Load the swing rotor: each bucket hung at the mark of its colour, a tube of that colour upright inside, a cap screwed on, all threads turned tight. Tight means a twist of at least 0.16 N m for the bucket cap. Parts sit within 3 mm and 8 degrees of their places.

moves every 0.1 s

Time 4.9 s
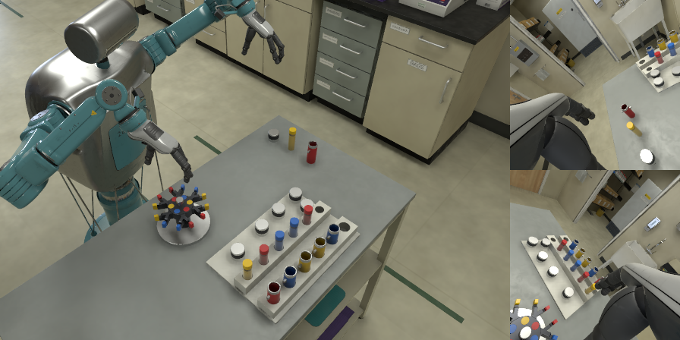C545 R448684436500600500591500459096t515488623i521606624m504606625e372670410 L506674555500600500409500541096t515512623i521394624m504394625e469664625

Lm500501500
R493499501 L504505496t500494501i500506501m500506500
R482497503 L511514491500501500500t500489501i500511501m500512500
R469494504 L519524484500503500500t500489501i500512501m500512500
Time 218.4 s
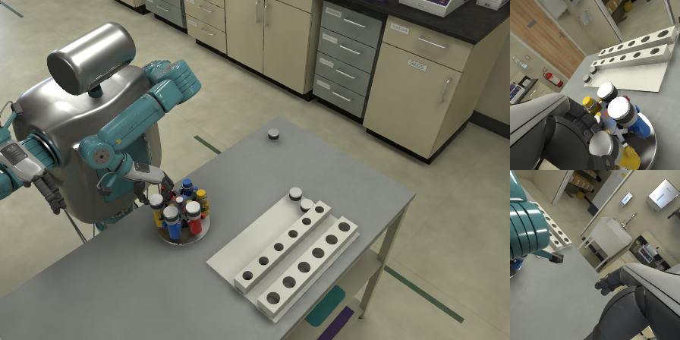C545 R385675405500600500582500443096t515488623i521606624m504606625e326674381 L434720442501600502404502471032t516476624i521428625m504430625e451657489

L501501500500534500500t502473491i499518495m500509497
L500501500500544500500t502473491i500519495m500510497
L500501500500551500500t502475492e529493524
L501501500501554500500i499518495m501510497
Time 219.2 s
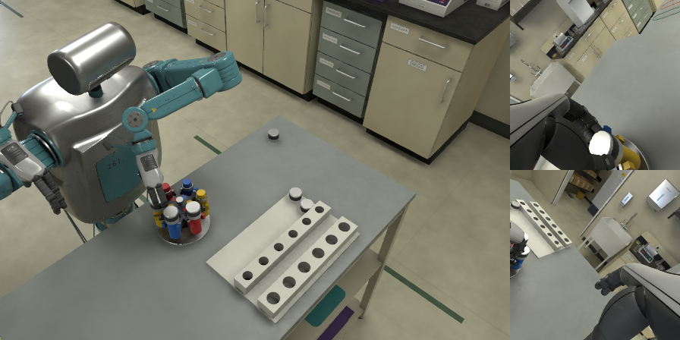C545 R386675406500600500583500444096t515488623i521606624m504606625e326674381 L434720443503600500461501592032t516476624i521429625m504431625e478661510

L500501499500553500500t500482495
L501501499500552501500i499511497
L502501499500549501500
L501501499500547501500t500480495i499512497
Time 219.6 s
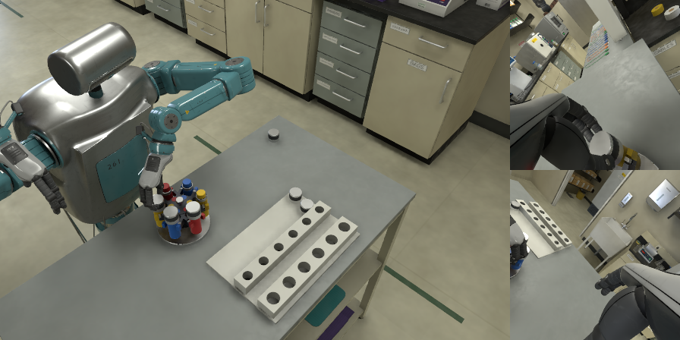C545 R386675406500600500583500443096t515488623i521606624m504606625e326674381 L434720443502600498534501594032t516477624i521429625m504431625e489671521

L501501499501546501500t501478494i499514497m501507498e505524498
L501501499501546501500
L500501498500546501500
L500501498501549501500t500478494e489524471
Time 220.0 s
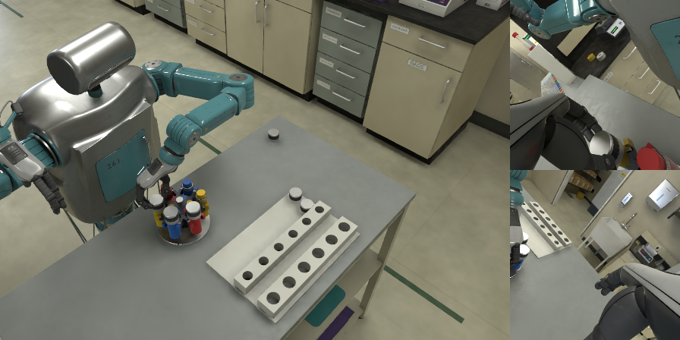C545 R385675406500600500582500443096t515488623i521606624m504606625e326674381 L434720443500600497586501552032t517477624i521429625m504431625e489683517

L500501499501552500500
L499501499501552500500
L499501499501550500500t499479495e472501461
L499501499501542500500e474488469
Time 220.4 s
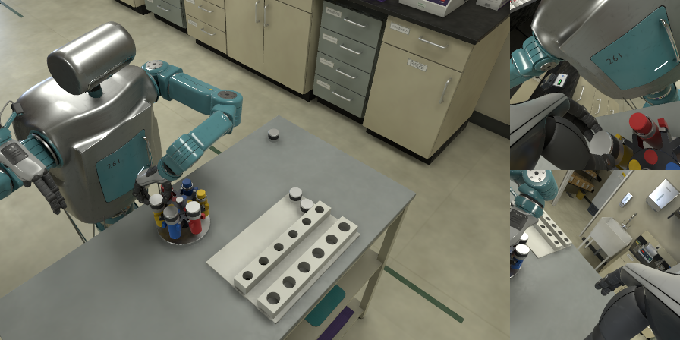C545 R386675406500600500582500443096t515488623i521606624m504606625e326674381 L434720442499600498598501481032t517477624i521429625m504431625e481687502

L499501499501533500500t499483495i500512497m500506498e477482477
L500501499501520500500t499493498i500505499m500502499
Lt500501500i500499500m500499500
Lt500501500
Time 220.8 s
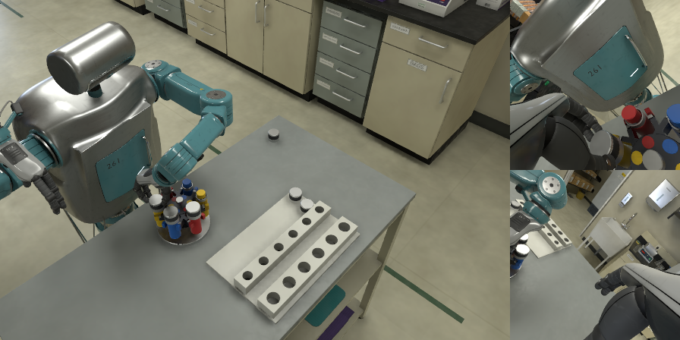C545 R385675406500600500582500443096t515488623i521606624m504606625e326674381 L434720442498600499591501458034t517478624i521427625m504430625e474683496

Lt500502500i499499500m500498500
L499500500t500502500i499498500m500498500
Lt500502500i500498500m500497500
Lm500498500
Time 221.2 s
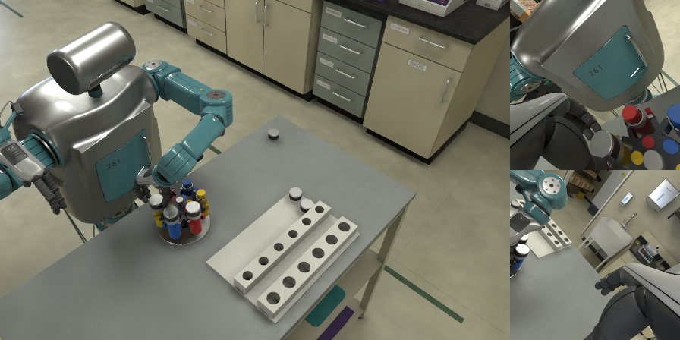C545 R385675405500600500582500443096t515488623i521606624m504606625e326674381 L434721442498600499591501458039t517480624i521425625m504427625e474683495

Li500501500m500498500
Lt499501500i500501500
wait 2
L500497500500490500500e507491509
L500494500500478500500t499500500
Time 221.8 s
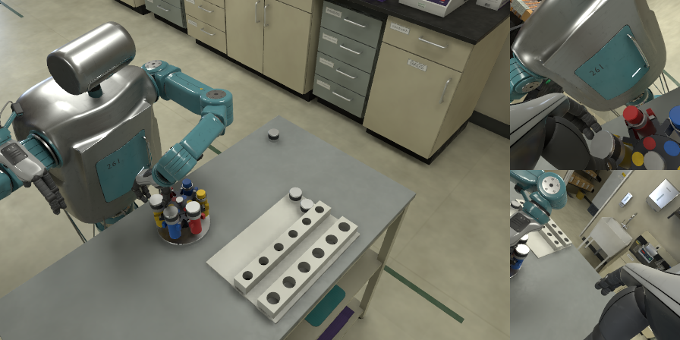C545 R385675405500600500582500443096t515488623i521606624m504606625e326674381 L434720442498600499593501463041t516481624i521426625m504425625e475682497

L501494501500464500500e523489529
L501496500500454500500e526488537
L501497500499448500500e525482544
L500498500499445500500
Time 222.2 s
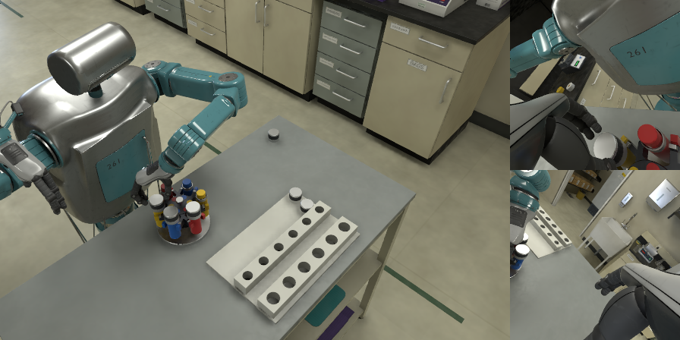C545 R386675405500600500583500444096t515488623i521606624m504606625e326674381 L434718442500600498597500525041t515481624i521426625m504425625e485675511

L500499501499447501500e508462538
L500500501499450501500
L500500500499454501500
L499499500499459501500e470442512
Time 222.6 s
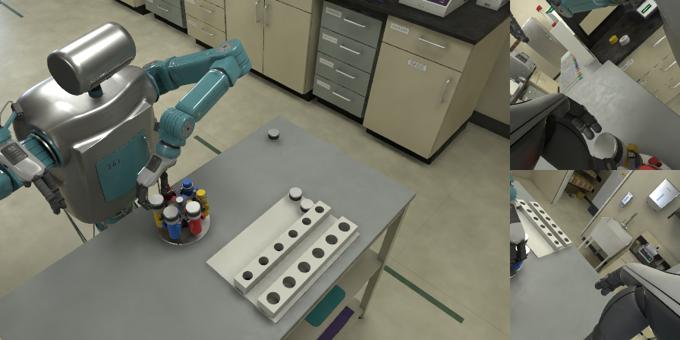C545 R386675405500600500582500443096t515488623i521606624m504606625e326674381 L434718442501600498555501584041t515481624i521426625m504425625e483657524

L499499500499462501500
L500500500500462500500
L500501501500462500500e462468493
L500500500500462500500e482490489
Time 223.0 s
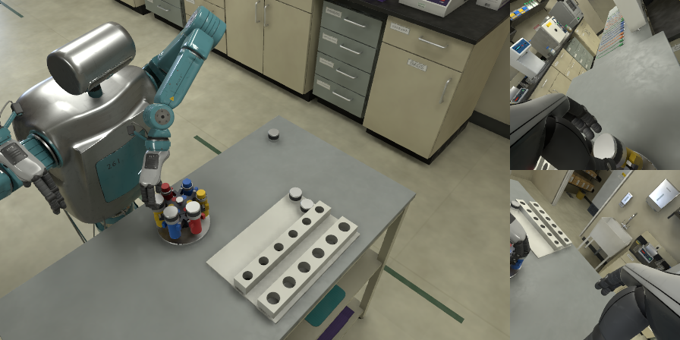C545 R385675405500600500582500443096t515488623i521606624m504606625e326674381 L434718443502600499502501600041t515481624i521426625m504425625e466636523

L500500499499456501500e493505480
L500500499499449500500e493513468
L499500499500445500500e488516460
L499500499500443500500e487523455
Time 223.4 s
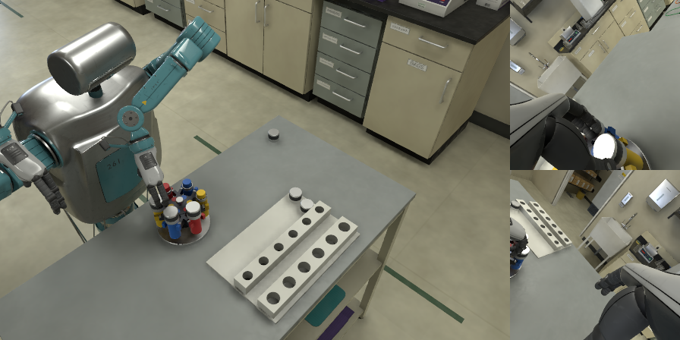C545 R385675405500600500582500443096t515488623i521606624m504606625e326674381 L434718442502600500437502577041t515481624i521426625m504425625e462640512

L499500500500443500500e489533453
L499501501500443500500e484531458
L499502501501446500500
L499504501501451500500t500499500i500501500m500501500
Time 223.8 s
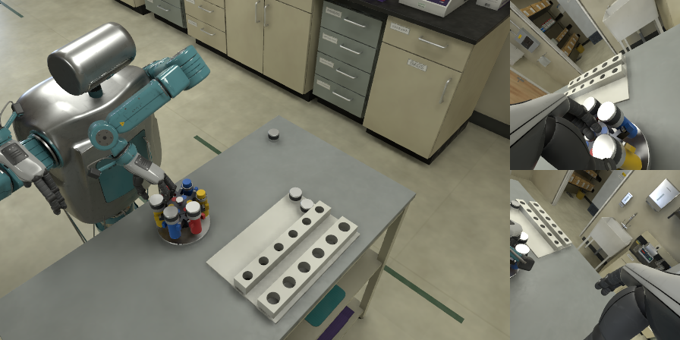C545 R386675405500600500582500443096t515488623i521606624m504606625e326674381 L434718442502600501400502506041t515481624i521426625m504425625e455651495

L499505500501462500500t500495500i500505500m500505500
L499507500500474500500
L500506500500486500500t500496500i500505500m500505500e497510492
Lt500499500i500502500m500501500e501507496
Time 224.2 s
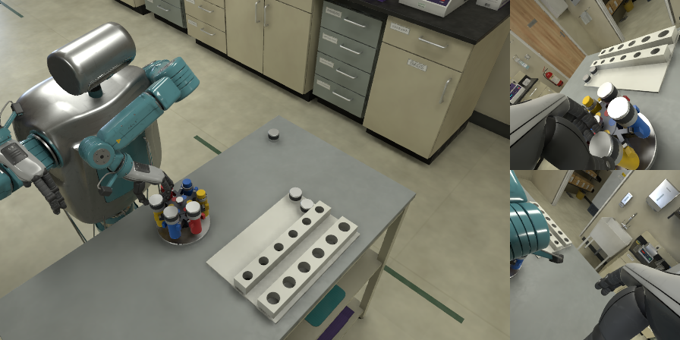C545 R385675405500600500582500443096t515488623i521606624m504606625e326674381 L434720442501600502406502465035t515479624i521429626m504429626e450656489

L500502500500507500500t501487498i500508498m500503499e507506500
L500502500500519500500t503476494i499515496m500507498
L500501500500532501500t503471491i499518495m500509497
L500501500500543501500
